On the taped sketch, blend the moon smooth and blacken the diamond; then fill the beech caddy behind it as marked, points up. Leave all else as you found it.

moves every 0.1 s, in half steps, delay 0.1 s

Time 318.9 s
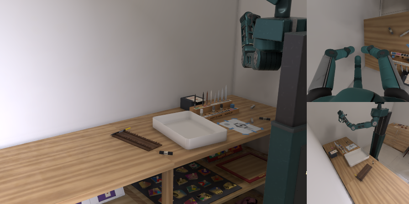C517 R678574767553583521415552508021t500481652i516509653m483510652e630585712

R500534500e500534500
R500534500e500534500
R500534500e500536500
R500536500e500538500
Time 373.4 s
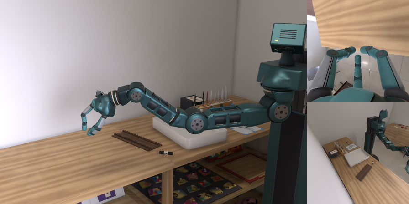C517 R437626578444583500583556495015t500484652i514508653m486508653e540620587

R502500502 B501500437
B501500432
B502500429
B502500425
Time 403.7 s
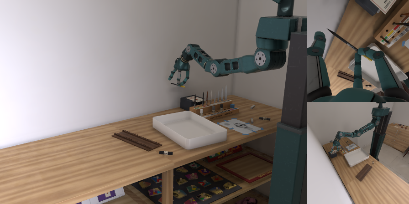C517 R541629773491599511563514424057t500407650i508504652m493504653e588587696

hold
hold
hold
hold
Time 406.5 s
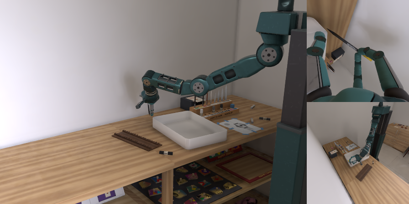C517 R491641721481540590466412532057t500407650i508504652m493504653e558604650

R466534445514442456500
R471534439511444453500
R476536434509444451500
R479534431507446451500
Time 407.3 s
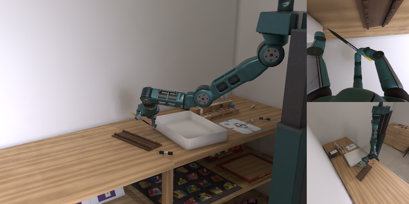C517 R482657690451562562413462469057t500407650i508504652m493504653e559612636

R520528416493454442500
R528524416491456441500
R536522415489458441500
R547520415487460439500
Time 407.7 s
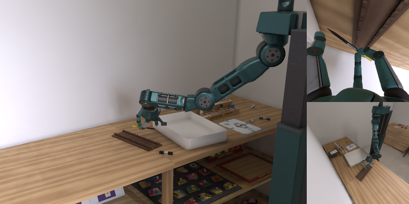C517 R488663671466584543419497442057t500407650i508504652m493504653e559613630

R552516418485464440500
R551520434487474453500
R541526457490484466500
R525532478494492480500
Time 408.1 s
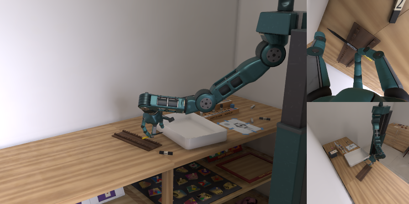C517 R499668656492595530435517426057t500407650i508504652m493504653e559613625

R509530494
R502520500
hold
hold
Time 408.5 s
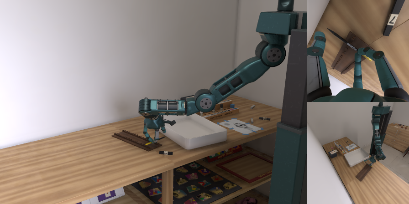C517 R501673655494596528437518425057t500407650i508504652m493504653e559612624

hold
R500500500
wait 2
R500504498500500498500
R503510496
R501512496
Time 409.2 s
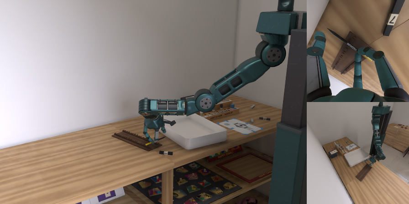C517 R501673655495596528437519425057t500407650i508504652m493504653e558612624

R500512498
R500510500
R500510500
hold
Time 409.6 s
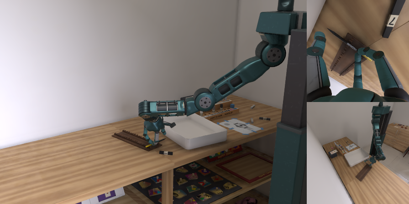C517 R501676654495596528437519425057t500407650i508504652m493504653e557611624

hold
hold
Ri507504500m493504500
hold
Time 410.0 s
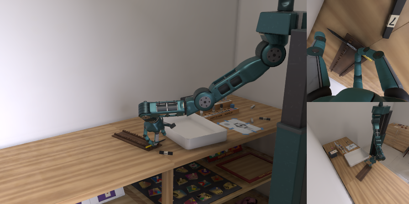C517 R501676654495596528437519425057t500407650i508505651m493504652e557611624

Ri507504500m493504500
Ri505503501m494504501
Ri501501501m498501501
hold
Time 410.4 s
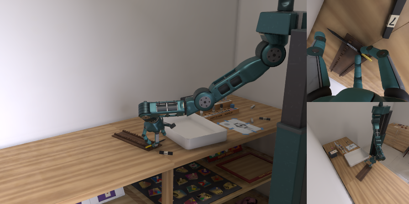C517 R501676654495596528437519425068t500407650i515509652m486508653e557611624

Ri499499500
Ri499499500
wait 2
R495472503499500506500
R486448510497504514500
R472456521492518531500
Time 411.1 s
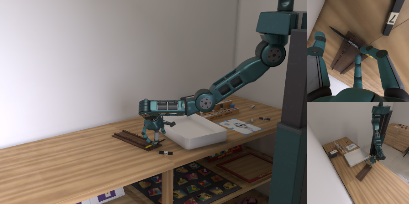C517 R499671655490596528435515425067t500407650i514508652m486508653e559613625

R459478531487528546500
R469492523490520533500
R488496508496508511500
hold
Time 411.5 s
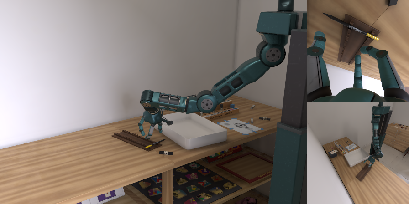C517 R493667660473593524424495435067t500407650i514508652m486508653e561615629

hold
hold
hold
R483494517492516523500t500514503
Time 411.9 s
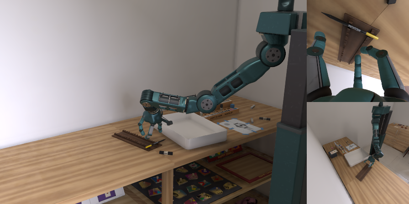C517 R493667659473593524424495435067t500407650i514508652m486508653e561615629

R465486532485534546500t500520503
R464480540480544553500t500519502
R469476537478548549500t500516500
R473474534475552544500t500515500
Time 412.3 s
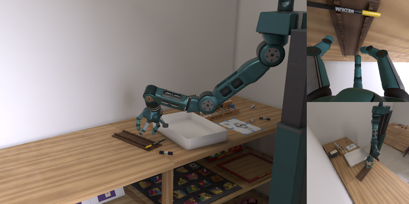C517 R485663667448582525417459463052t500430653i514508652m486508653e564618634

R480474529473554538500t500517500
R488478522470556529500t500517500
R495484515465558522500t500513500
R503490507462558515500t500511499
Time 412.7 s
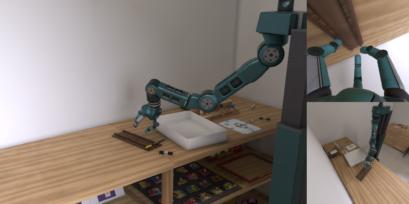C517 R481658672442575531423437511038t500450653i514508652m486508653e564617639

R508494501459558511500t500512500
R513500496458558506500t500512500
R520506494456556504500t500512500
R524510492455554504500t500513500
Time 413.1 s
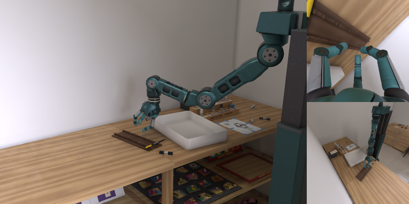C517 R484658671451582530443444560029t500464653i514508652m486508653e564615644

R528510493454554506500t500513500
R530512493454554506500t500513500
R532514494453554503500t500507500i499500500m501499500
R534514494451554499500t500505497i492495496m509495495
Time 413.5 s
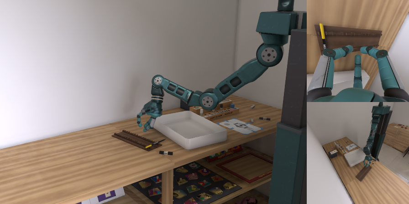C517 R491661669459589519477469592019t500479653i514508652m486508653e570619648

R535512497452554497500t500502500i501500500m500500499
R537514497452554495500t500503499i498499499m502499499
R537514497452552495500t500508497i493496496m507496496
R538510495451552493500t500514493i484491490m515491490
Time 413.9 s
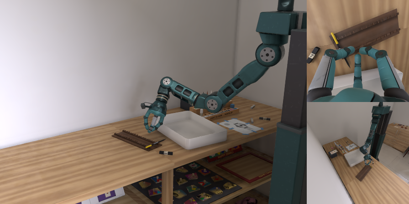C517 R499664668466594501516505598009t500484651i510506650m490506650e578624652

R538508495451550491500t500511495i487492492m513492492
R536506493449548490500t500493504i506504504m493504504
R532506492449544490500t500493505i508505504m491505504
R526514493457536492500
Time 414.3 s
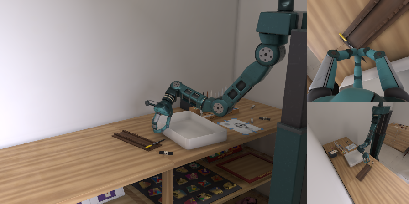C517 R507665665468592476551538577009t500485651i510506651m490506651e586629653

R520526494467526494500
R511532494482514497500m499501501
R502530498
R500520500500500500500
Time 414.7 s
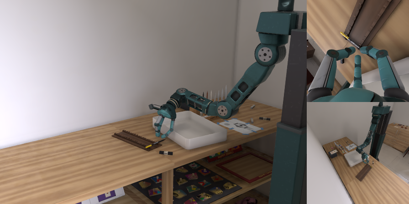C517 R509671664467588466561547564016t500484653i514508652m486508652e590631653

hold
hold
hold
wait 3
R500504500
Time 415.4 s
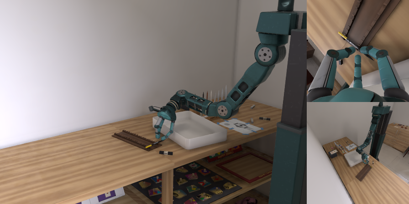C517 R509672664467588466561547564016t500484653i514508652m486508653e590631653

R500508500500500498500
R500514500
R500520500
R502520500
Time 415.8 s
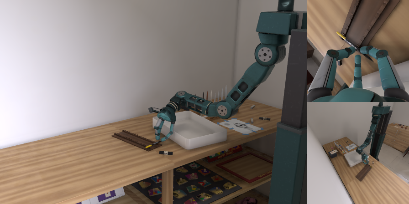C517 R509675664468589466561547564016t500484653i514508652m486508653e590631653

R502516502
R500510502
hold
hold
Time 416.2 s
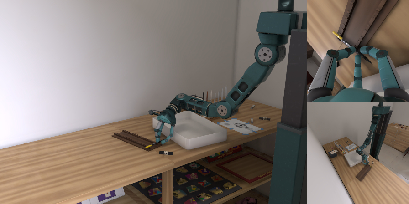C517 R510677665468588466561547564016t500484653i514508652m486508653e590631653

Ri492495499m508495499
hold
hold
Ri492495498m508495497
